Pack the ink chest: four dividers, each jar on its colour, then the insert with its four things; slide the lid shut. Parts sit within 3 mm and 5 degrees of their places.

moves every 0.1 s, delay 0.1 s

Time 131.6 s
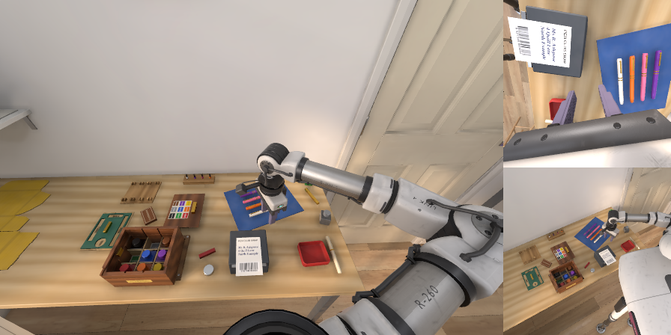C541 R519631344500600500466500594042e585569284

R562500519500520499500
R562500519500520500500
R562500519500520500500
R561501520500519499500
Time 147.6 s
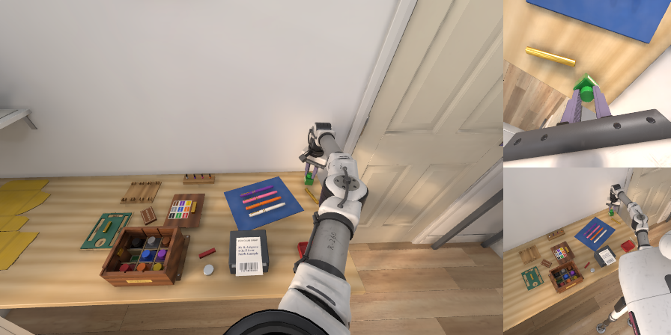C541 R567652411499600499422500563023e551585323

R499456500
R495446497500501500500
R489443494500503500500
R476451486500506500500
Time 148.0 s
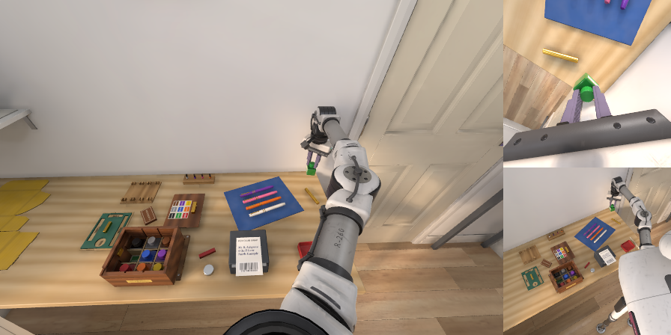C541 R565630410500600500423500564023e554574320

R462465479500510501500
R451482472500512501500
R445494468500514501500
R442500466500514501500
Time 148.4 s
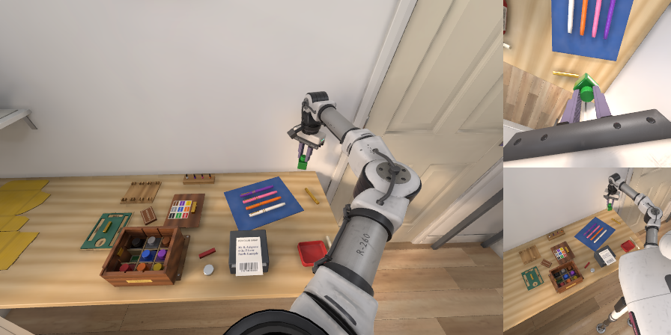C541 R547621399500600500434500575023e564567312

R441501466499515501500
R441501466499515501500
R440501467500515500500
R440501467500515501500
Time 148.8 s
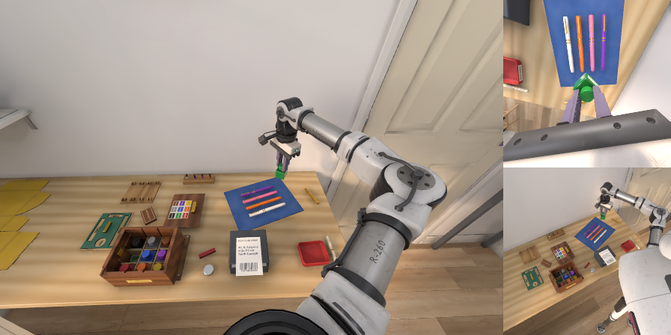C541 R523621386500600500451500587023e567564308

R440500467500515501500
R441500466499515501500
R441500466500514501500
R440501467500514501500
